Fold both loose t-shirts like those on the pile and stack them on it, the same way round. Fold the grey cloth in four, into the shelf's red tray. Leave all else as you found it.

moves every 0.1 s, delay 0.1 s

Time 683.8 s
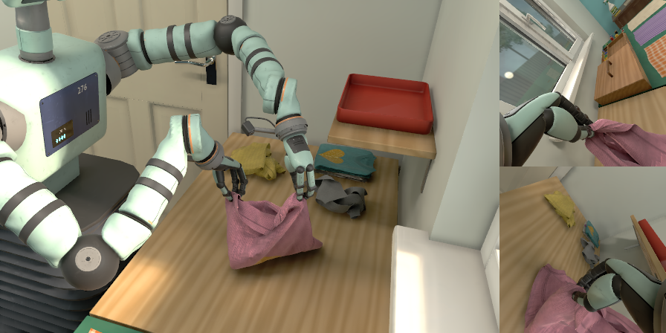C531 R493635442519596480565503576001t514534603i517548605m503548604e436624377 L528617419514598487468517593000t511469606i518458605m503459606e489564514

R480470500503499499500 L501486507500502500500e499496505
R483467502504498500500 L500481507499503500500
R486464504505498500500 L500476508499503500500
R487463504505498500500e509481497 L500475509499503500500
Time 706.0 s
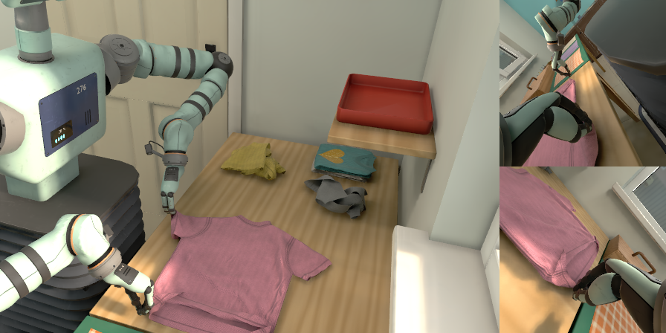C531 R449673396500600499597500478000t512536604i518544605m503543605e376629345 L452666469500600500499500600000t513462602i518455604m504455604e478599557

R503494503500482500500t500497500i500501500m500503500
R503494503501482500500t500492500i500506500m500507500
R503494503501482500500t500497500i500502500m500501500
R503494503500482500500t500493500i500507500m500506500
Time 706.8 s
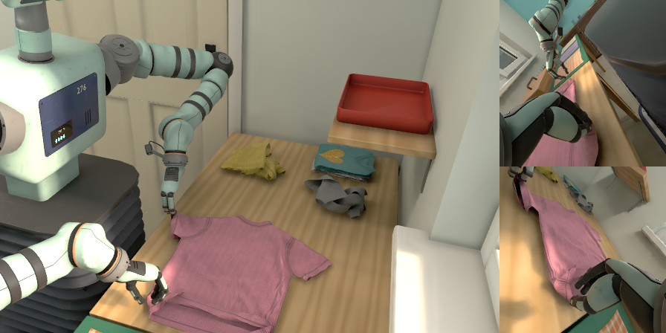C531 R452669398500600500595500532014t512526605i518553605m503553605e381613336 L452666469500600500499500600000t513462602i518455604m504455604e478599557

R503500503499484499500t501498500i500501500m500502500
R502501503499485499500t501497500i500503500m500503500
R502501503499486499500
R502501503499486499500t500498500i500503500m500502500
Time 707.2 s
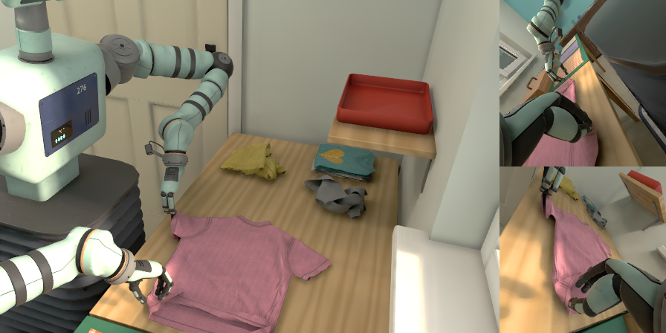C531 R453670399501600499584500554020t513523605i518555605m503556605e385608334 L452666469500600500499500600000t513462602i518455604m504455604e478599557

R502501503499485499500t500498500e512490498
R503502503499485499500m500502500
R503502503499485499500t500498500i500502500
R502501504499485499500i500501500
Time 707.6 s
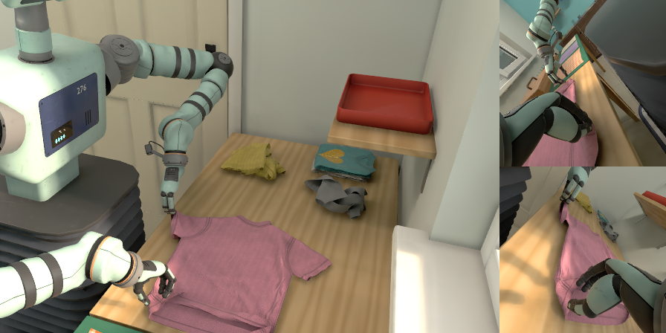C531 R455671400503600498569499572024t513521604i518558605m503558605e389605334 L452666469500600500499500600000t513462602i518455604m504455604e478599557

R502501504499485499500t500498500i500501500m500501500
R502501503499485499500
R502501503499486499500
R501503502499491499500
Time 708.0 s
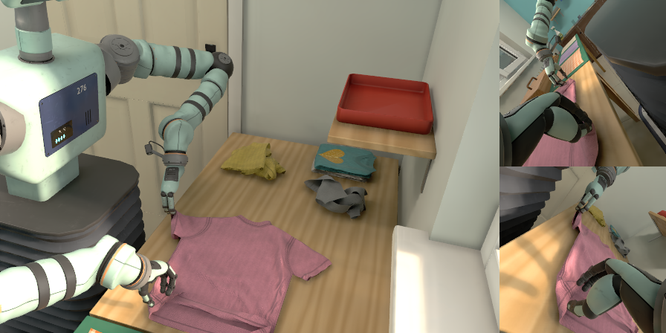C531 R456672402506600497551499586027t513519604i518559605m503559605e394602334 L452666469500600500499500600000t513462602i518455604m504455604e478599557

R500505501
R499506501
R499506501
R499506500
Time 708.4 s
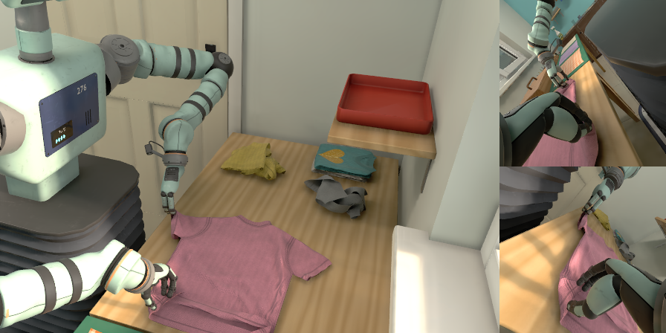C531 R457675402506600497547500589027t513519604i518559605m503559605e396603335 L452666469500600500499500600000t513462602i518455604m504455604e478599557

R499506500
R499504501
Ri500501500
Rm501501501
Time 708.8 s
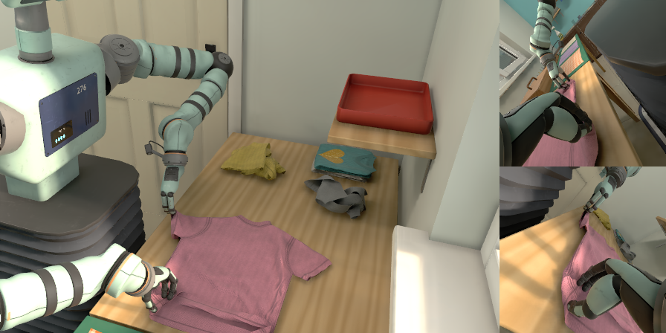C531 R457677402507600497546499589027t513519604i518558605m503559605e396605335 L452666469500600500499500600000t513462602i518455604m504455604e478599557

hold
Rt500502500i500500501m500499501
Rt500505499i500499500m500499500
Rt501510498i500495499m500497499
Rt501513497i500492498m500496499
hold
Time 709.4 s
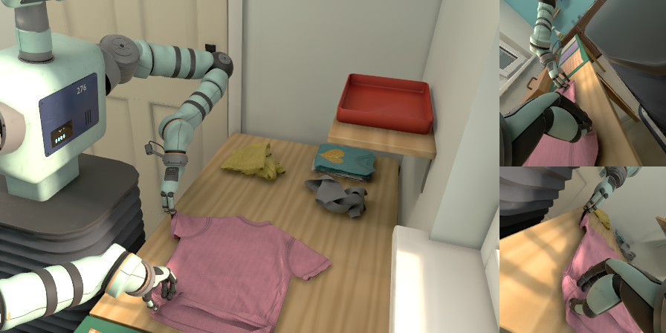C531 R457677402507600497546499589019t513525603i518557605m504557605e396605335 L452666469500600500499500600000t513462602i518455604m504455604e478599557

Rt500508498m500497499
Rt500505499i500495500m500497500
Rt500504499i500496499
Ri499496499m500498500
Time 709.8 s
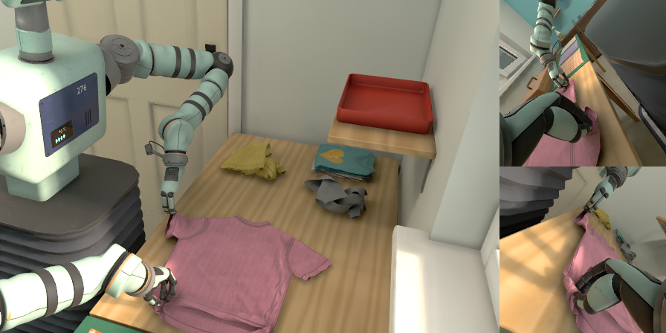C531 R457677402507600497547499589005t513534601i518551604m503553604e396605335 L452666469500600500499500600000t513462602i518455604m504455604e478599557

Rt500504499i499496499m500497500
hold
Ri500496500
Rt501504499
Ri500495499m500498499
R499501499t501505499
hold
Ri500495498m500498500
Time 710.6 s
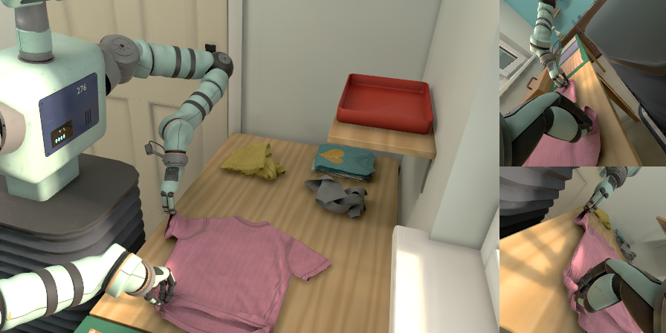C531 R457677402507600497546499589000t513536602i517549604m503549603e396605335 L452666469500600500499500600000t513462602i518455604m504455604e478599557

Ri500494498
Rt501505498
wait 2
R497498498
R494494497
R494491497
R494489497
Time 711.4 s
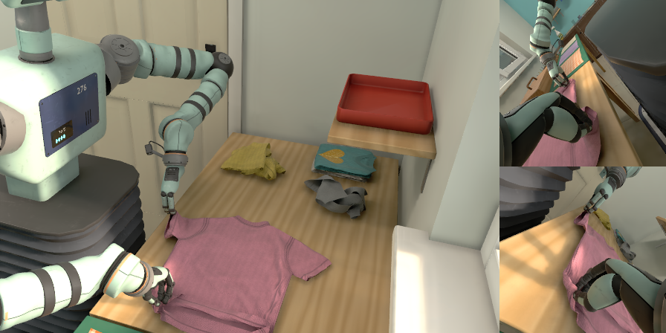C531 R456676402506600497547500588000t513536602i518549604m503548604e395604335 L452666469500600500499500600000t513462602i518455604m504455604e478599557

R494489498i500494498
R494490498
hold
R498497500t500506498
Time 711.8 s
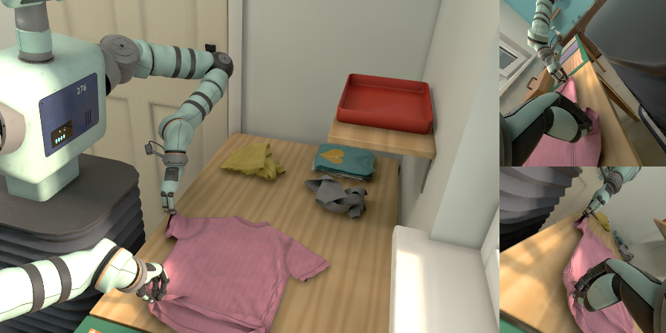C531 R453672400507600497547500588000t514536602i518549604m503548604e393600333 L452666469500600500499500600000t513462602i518455604m504455604e478599557

Rm500498500
hold
Ri499493498
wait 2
R502502502t500507498m500498499
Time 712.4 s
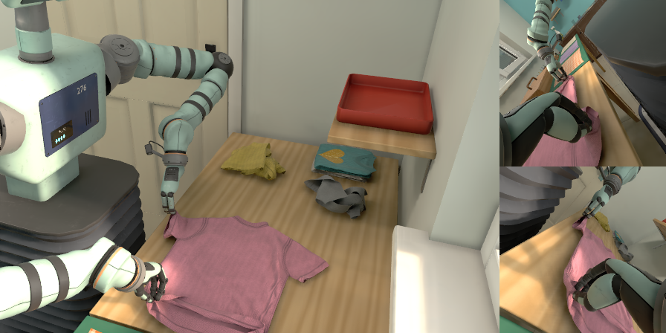C531 R453671400506600497547500588000t513536602i518548605m503547604e393600333 L452666469500600500499500600000t513462602i518455604m504455604e478599557

R504506504
R505508505
R506508505t501508497i500492497
R504505504t500506498i500493498
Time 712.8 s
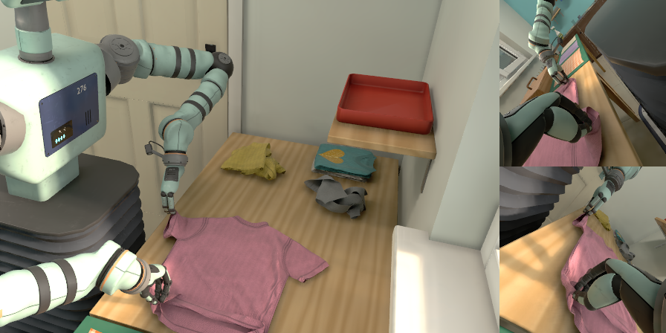C531 R455675402506600497547500589000t513536603i518548605m503546604e395602334 L452666469500600500499500600000t513462602i518455604m504455604e478599557

Rt500499500i500497499m500502501
Rt499492501i500503500m500506501
Rt499491502i500504501m500506502
Rt499491502i500505501
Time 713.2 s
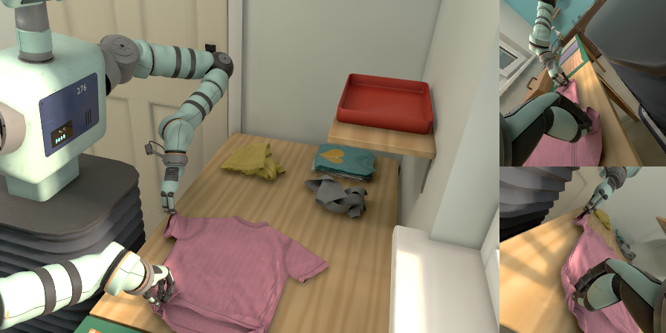C531 R456676402506600497547500589004t513533603i518549605m503549604e396604335 L452666469500600500499500600000t513462602i518455604m504455604e478599557

Rt500496501i500502501
R499498501t500495500i500504500m500504500
hold
hold
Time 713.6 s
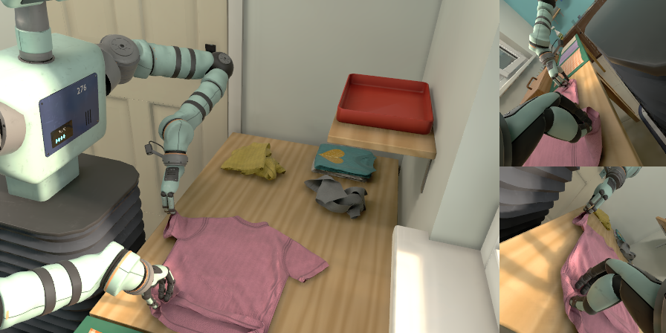C531 R456676402506600497547500589015t513525605i518553606m503553605e396604335 L452666469500600500499500600000t513462602i518455604m504455604e478599557

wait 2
Rm500501500
Rt500497500i500503500m500504500
R499498500
Rt500497500
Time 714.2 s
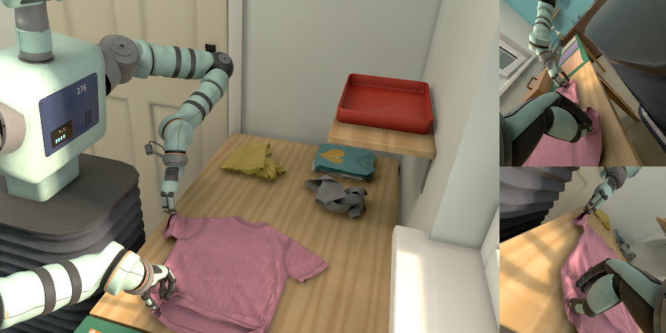C531 R456676402506600497547500588022t512522604i518556605m503557605e396604335 L452666469500600500499500600000t513462602i518455604m504455604e478599557

Rt500499500m501500500
R502489502t500497500i500503500m500502500
R505476504
R509478506496499502500
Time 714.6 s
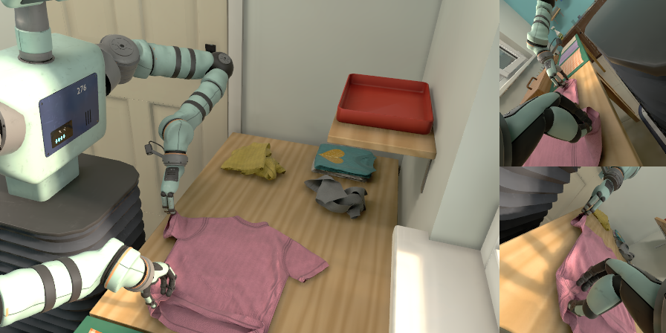C531 R457672403506600497547500588027t512520604i518559605m504559605e396603335 L452666469500600500499500600000t513462602i518455604m504455604e478599557

R511491507491498505500
R513498508489498506500
R514498508488498506500
R514498507487498505500
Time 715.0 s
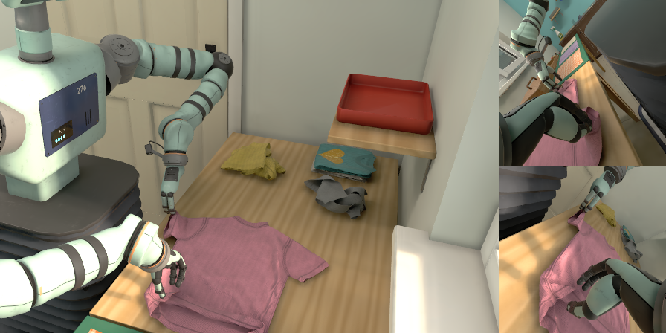C531 R462669405500599484544515589030t512518604i518561605m503561605e406601337 L452666469500600500499500600000t513462602i518455604m504455604e478599557

R513498507487498505500
R512498507488497506500
R513499507488497506500
R513499507488498505500
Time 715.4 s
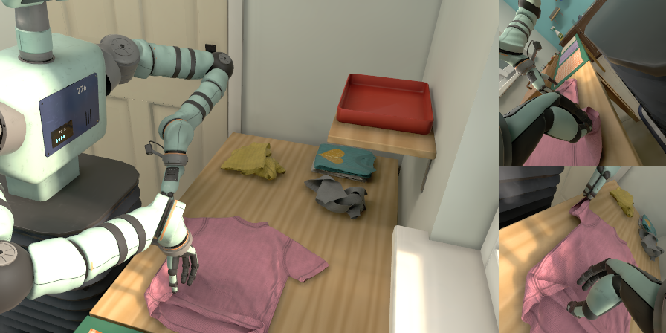C531 R468669407492593465538535585030t512518604i518561605m503561605e421599345 L452666469500600500499500600000t513462602i518455604m504455604e478599557

R513499507488498505500
R509499505491499504500
hold
hold
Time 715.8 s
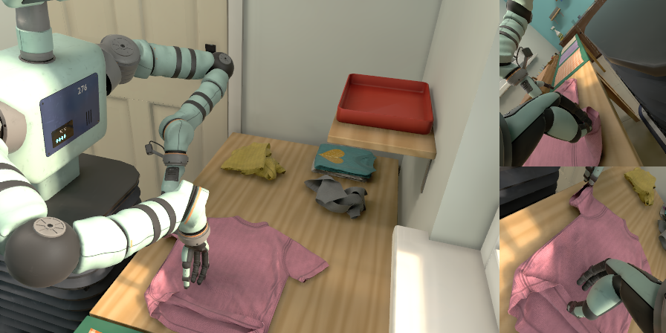C531 R473669410487586451533550580030t512518604i518561605m503561605e433597354 L453666469500600500499500600000t513462602i518455604m504455604e478599557

hold
hold
hold
R493502504
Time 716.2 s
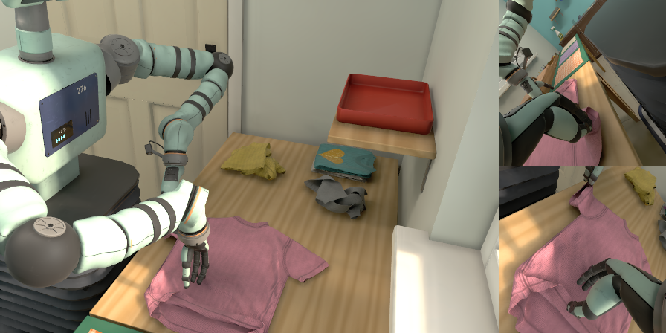C531 R473669409487586451533550580030t512518604i518561605m503561605e433597354 L452666469500600500499500600000t513462602i518455604m504455604e478599557

R486505507
R484506508
R485506507
R490505503
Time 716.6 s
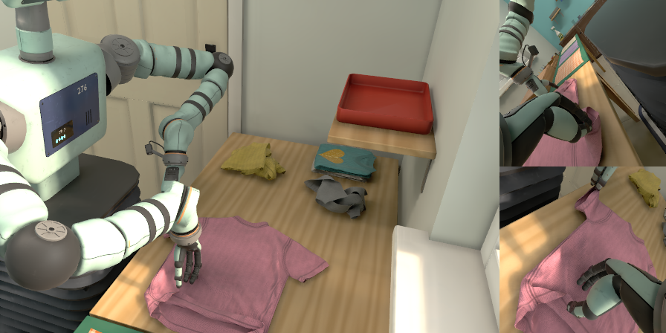C531 R468671412487586451533550580030t512518604i518561605m503561605e432599354 L452666469500600500499500600000t513462602i518455604m504455604e478599557

R495504499
R498504497
R498503497
R497501495
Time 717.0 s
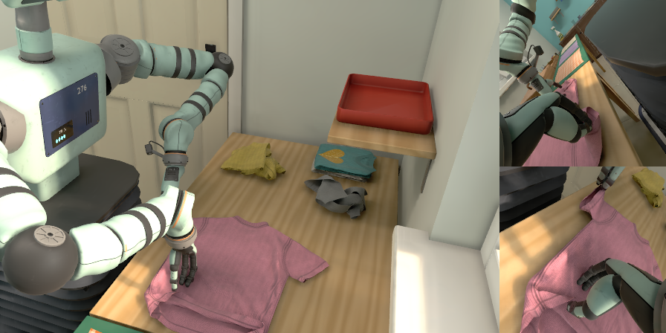C531 R466674412487586451533550580030t512518604i518561605m503561605e431601354 L452666469500600500499500600000t513462602i518455604m504455604e478599557

R497500493
R497499492
R497498492
R496498492
